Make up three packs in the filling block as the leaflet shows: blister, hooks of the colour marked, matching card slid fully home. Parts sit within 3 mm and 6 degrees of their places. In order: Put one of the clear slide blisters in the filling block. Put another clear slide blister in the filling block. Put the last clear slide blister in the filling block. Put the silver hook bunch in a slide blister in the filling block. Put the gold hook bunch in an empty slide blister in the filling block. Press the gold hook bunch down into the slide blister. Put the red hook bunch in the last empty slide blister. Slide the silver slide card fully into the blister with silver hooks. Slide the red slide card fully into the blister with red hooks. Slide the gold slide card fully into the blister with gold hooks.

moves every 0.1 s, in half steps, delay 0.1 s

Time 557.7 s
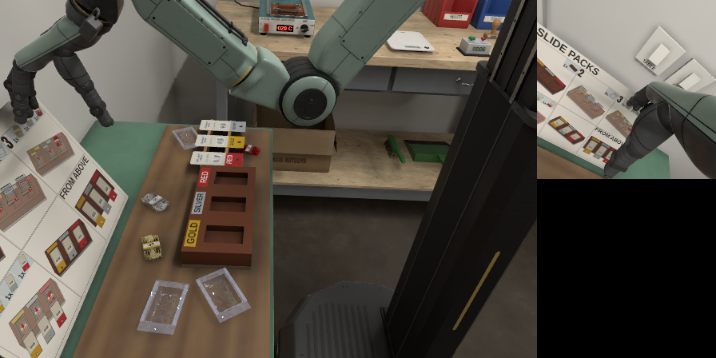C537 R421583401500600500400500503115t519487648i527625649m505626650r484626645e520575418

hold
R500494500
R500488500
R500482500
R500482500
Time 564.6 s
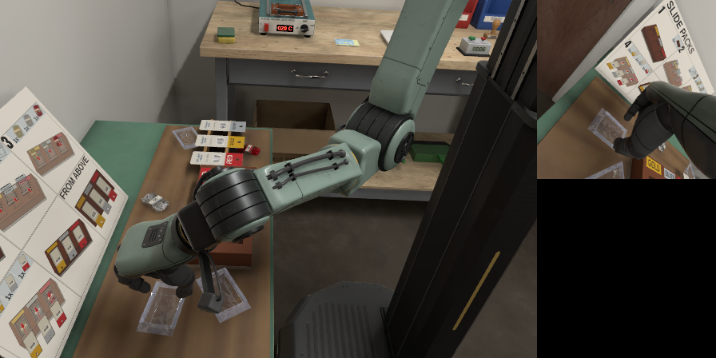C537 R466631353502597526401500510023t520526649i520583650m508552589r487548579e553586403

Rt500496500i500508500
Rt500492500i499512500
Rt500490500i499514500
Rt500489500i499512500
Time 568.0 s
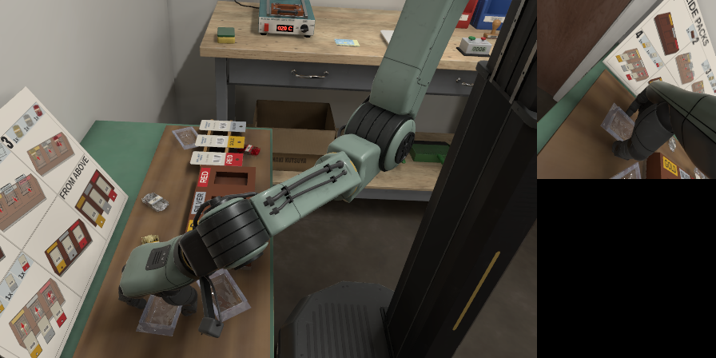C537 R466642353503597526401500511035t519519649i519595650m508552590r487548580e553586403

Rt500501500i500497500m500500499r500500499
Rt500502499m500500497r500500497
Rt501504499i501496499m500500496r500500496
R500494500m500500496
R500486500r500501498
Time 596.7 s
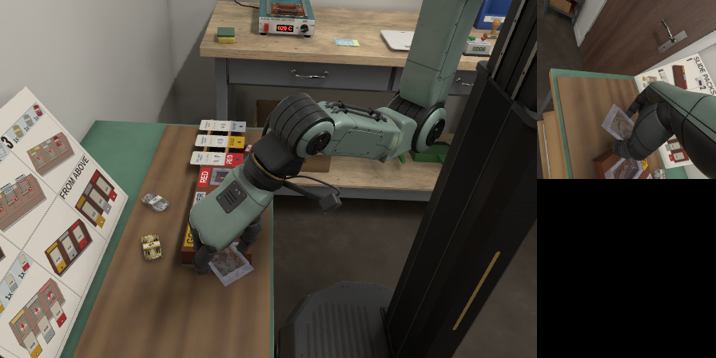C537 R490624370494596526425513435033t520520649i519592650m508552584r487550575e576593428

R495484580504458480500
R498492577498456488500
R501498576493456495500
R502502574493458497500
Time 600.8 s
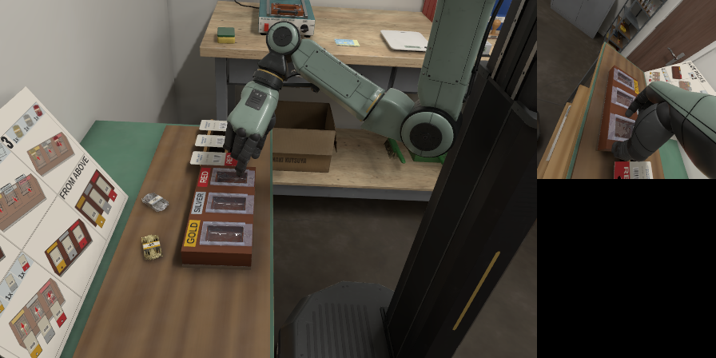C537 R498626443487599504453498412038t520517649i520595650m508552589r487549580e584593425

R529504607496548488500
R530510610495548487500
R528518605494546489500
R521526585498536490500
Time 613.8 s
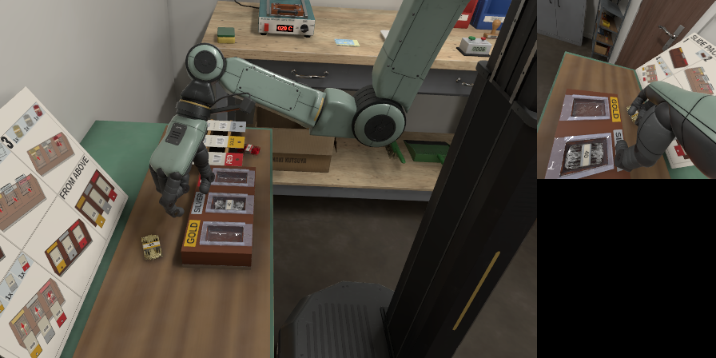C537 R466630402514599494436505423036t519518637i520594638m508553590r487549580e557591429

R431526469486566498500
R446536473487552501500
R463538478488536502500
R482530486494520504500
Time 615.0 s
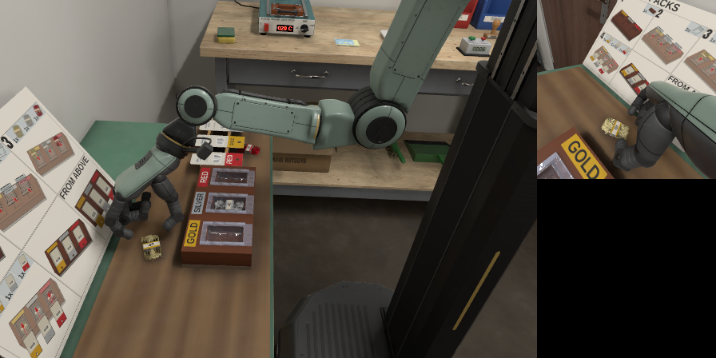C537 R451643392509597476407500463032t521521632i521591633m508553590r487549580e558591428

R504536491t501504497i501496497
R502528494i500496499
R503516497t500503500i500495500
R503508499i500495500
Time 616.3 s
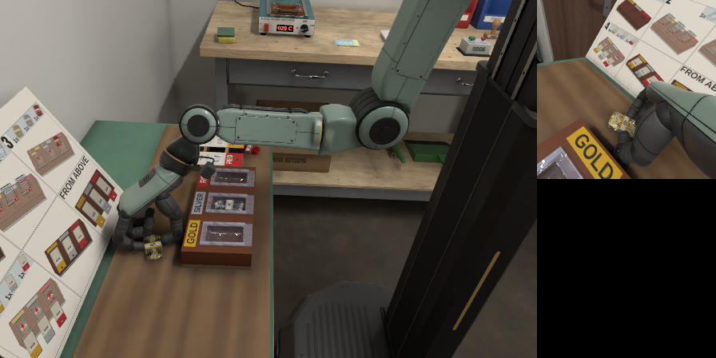C537 R452649390509597476407500464016t522530629i523579630m508553589r487549579e558591427

R500470500m500500496
R500456500i500497499m500500497r500500497
R500456500t500501499m500500497r500501497
R500468500i500497499m500500498
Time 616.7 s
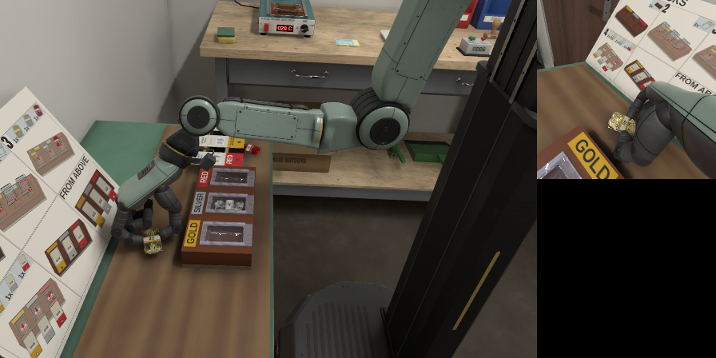C537 R452642390509597476407500464015t522531629i523578631m508552584r487549575e558591427

R498484499
hold
hold
hold
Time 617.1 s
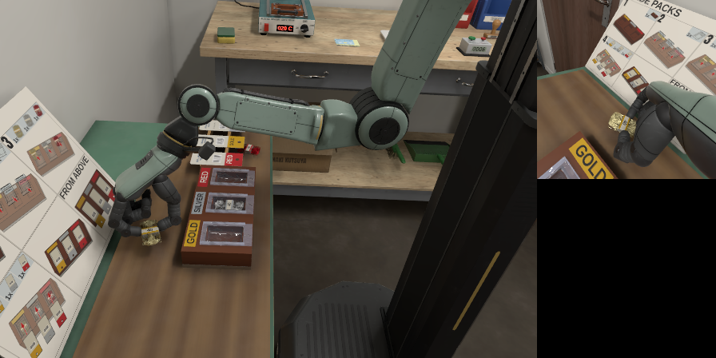C537 R451639390509597476407500464015t522531629i523578631m508552583r487550573e558591427

R509494499501492498500
R520488499502482496500
R536484497505464493500
R552482495508448492500
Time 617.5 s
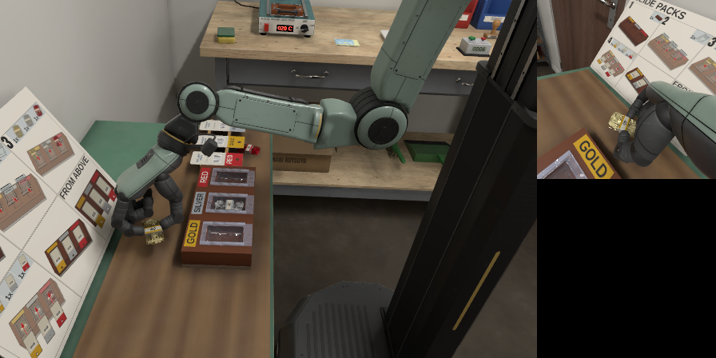C537 R455637390513597478411502454015t522531629i523578631m508552583r487550573e557591428

R562482496507438494500
R569482496503430493500
R569482496500428494500
R568482498495428496500
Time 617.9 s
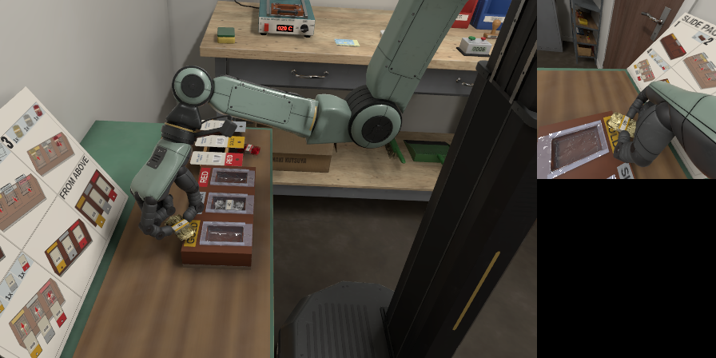C537 R470633390524597492443507418015t522531629i523578631m508552583r487550573e553590428

R564484496492432499500m500500499
R560488497489436500500
R548500498492450499500r500500499
R530514500494468498500
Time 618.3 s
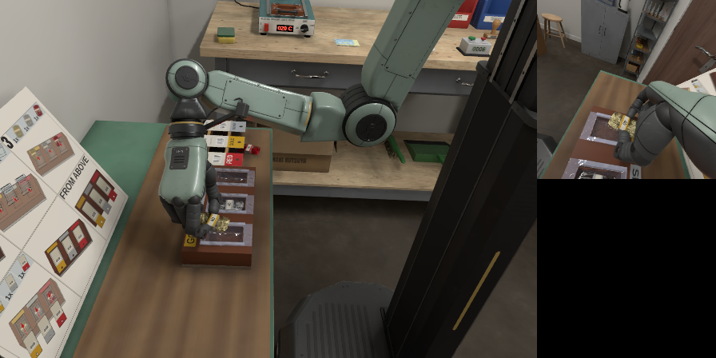C537 R483630389525597499489502401015t522531629i523578631m508552582r487550573e552590427

R515522500496482498500
R506524500
R502518501
R500510500
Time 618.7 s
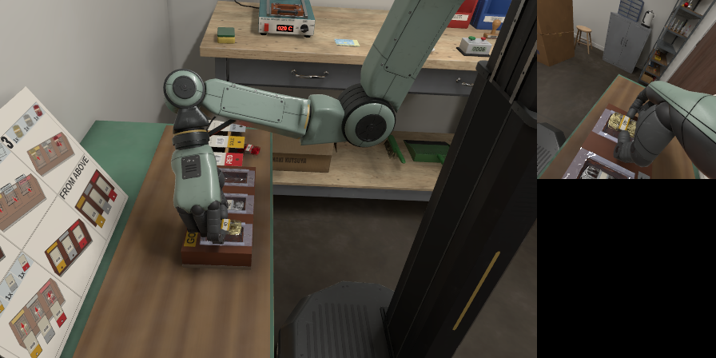C537 R486635389526597500500500400015t522531629i523578631m508552582r487550572e552590427

R500504500
R500502500
hold
hold
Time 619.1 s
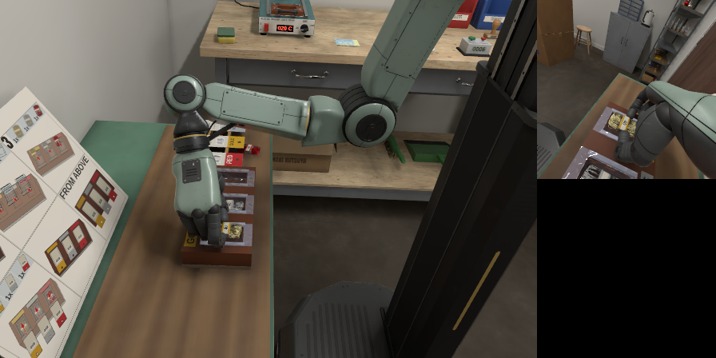C537 R486636389526597500500500400015t522531629i523578631m508552582r487550572e552590427

Ri501498499r500500501
Ri500499500r500500501
Rt500499500i500501500r500500499
Rr500500499
Rt500498500i500501500
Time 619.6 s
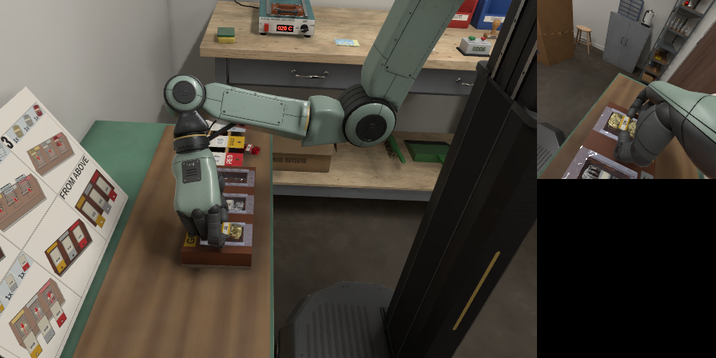C537 R486636389526597500500500400017t522530629i523580631m508552582r487550572e552590427

hold
Rt500497500i499504500m500500501r500500501
Rt500496500i499506500m500500504r500499504
Rt500498500m500500506r500499506
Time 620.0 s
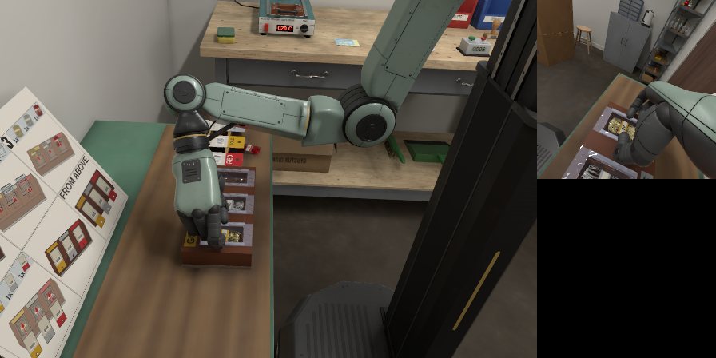C537 R486636389526597500500500400022t522527629i523583631m508552583r487549573e552590427

Rm500500505r500499505
Rt500501500m500500504r500500504
hold
hold
R501488498497500503500
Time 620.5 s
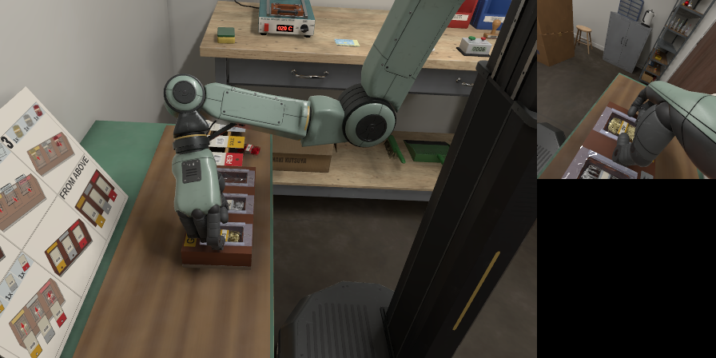C537 R486636389526597500500500400023t522527629i522586631m508552589r487549579e552590427

R501476492492502508500
R504476480477504523500
R505482472466504536500
R505496476470504531500
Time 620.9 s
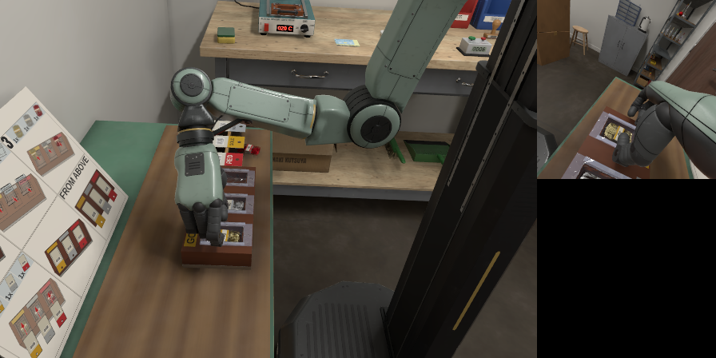C537 R486632386513598488499488401023t522527629i522586631m508552589r487549579e561592428

R502508484481502520500
R499518491490502509500i500500499
R499522497
R500518500499500502500
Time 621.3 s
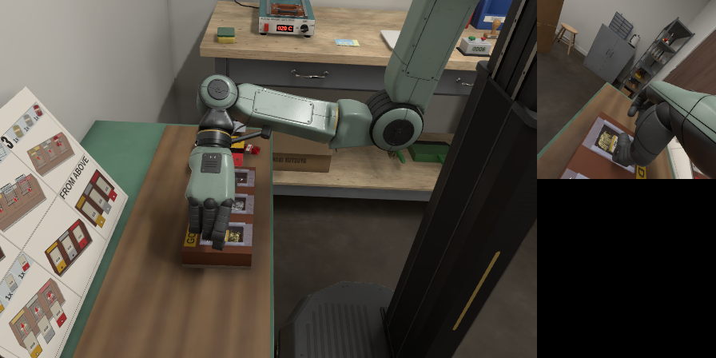C537 R486634382501597475500475403023t522527629i522586630m508552589r487549579e566592429

R500512500
hold
hold
R503508499
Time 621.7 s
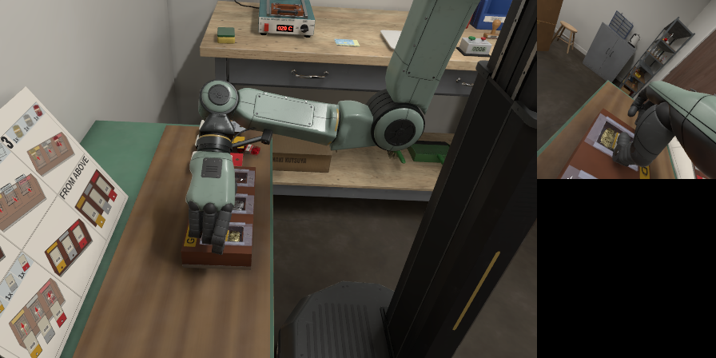C537 R486635382499597476500476403022t522527629i522586630m508552589r487549579e566592429

hold
R504508500
R507508499
hold
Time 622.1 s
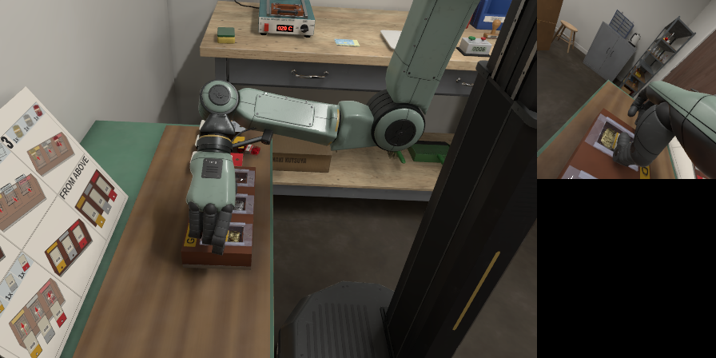C537 R486635382499597476500476403022t521527629i522586630m508552589r487549579e567592429

R503506499
R503494499t502499500
R504482500
R502476501
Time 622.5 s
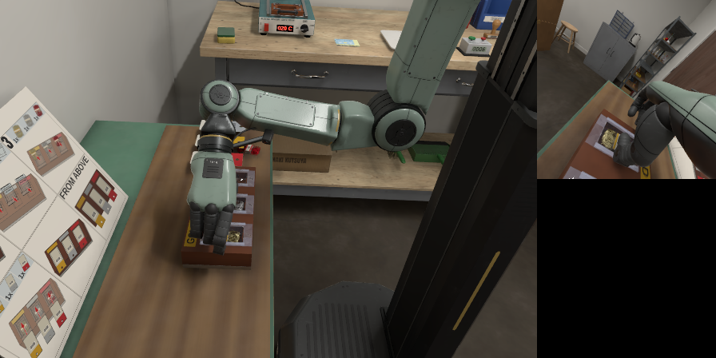C537 R487634382500597476500476403023t522527629i522586630m508552589r487549579e567593429

R500474500498500499500
R500484500t500501500
hold
hold
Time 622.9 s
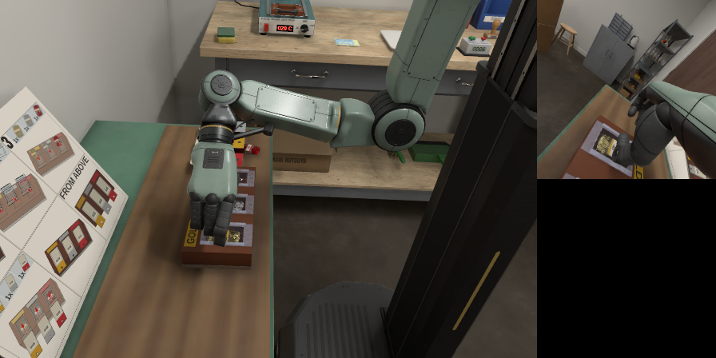C537 R487630382500597475500475403023t523527629i522586630m508552589r487549579e567592429

R500488500
R500476500
R500472500
R500474500
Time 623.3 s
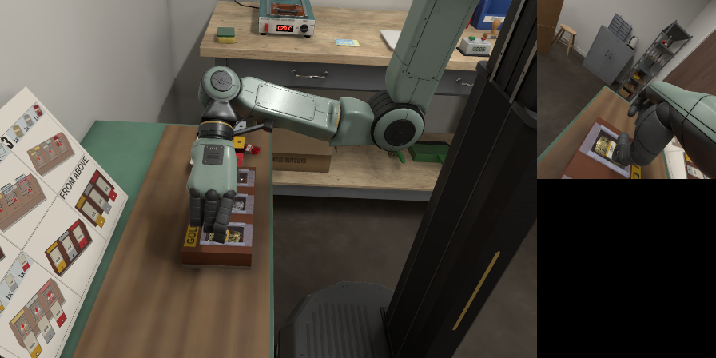C537 R487626382500597475500475403023t523527629i522586630m508552589r487549579e566592429

R500486500
R498496499
hold
hold
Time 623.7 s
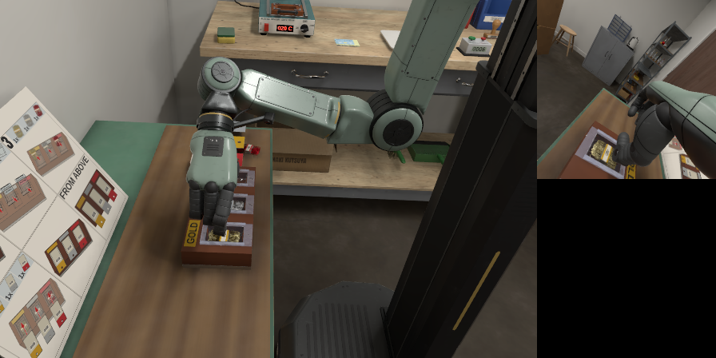C537 R487624382500597475500475403023t523527629i522586630m508552589r487549579e566592429

Ri500500501
Rt500498504i499504507
Rt500487515i497516516
Rt499473519i497530517
Rt499469514i499532509
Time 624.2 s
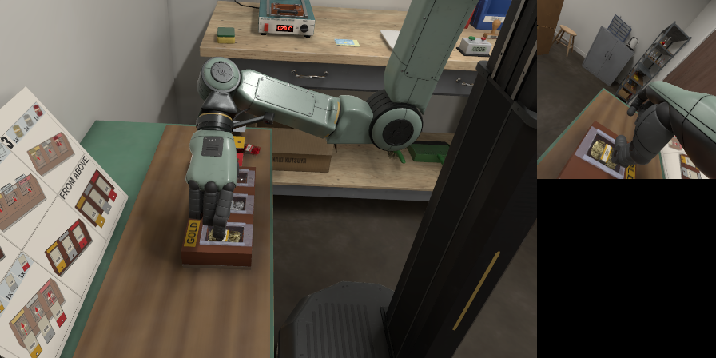C537 R487624382500597475500475403045t523514643i519604647m508552589r487549579e566592429

Rt498473504
Rt498485499
Rt498494499i500502500
hold
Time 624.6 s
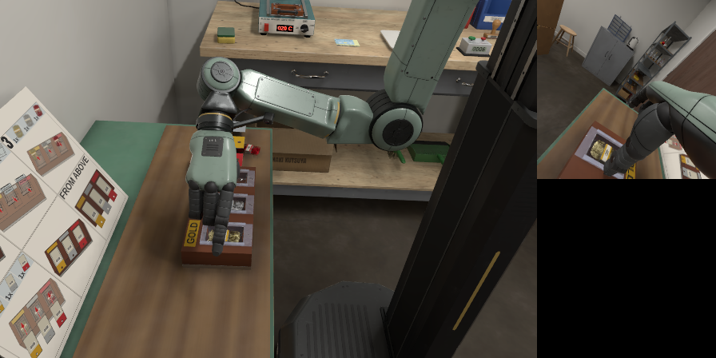C537 R487624382500597475500475403082t520488648i520625648m508552589r487549579e566592429

hold
hold
R500500500503504497500t500507501i500497501
R500500500504506495500t500510501i500494502
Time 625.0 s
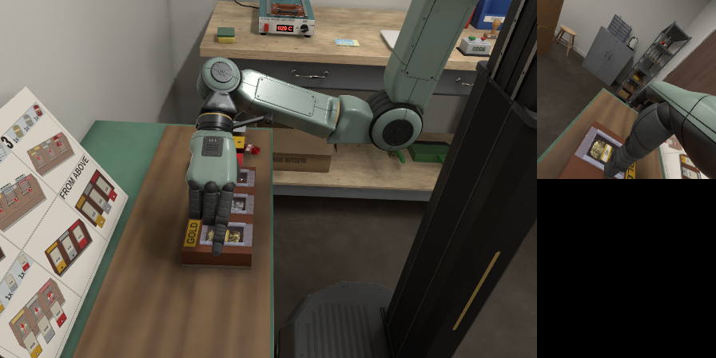C537 R487624382501597476499476403080t520489648i520624649m508552589r487549579e566592429

R500500500504506495500t500511500i500491501
R499500502507508494500t500510500i500490501
R499500502510514491500t500510500i500490500
R498500504514520488500t500511500i500490500
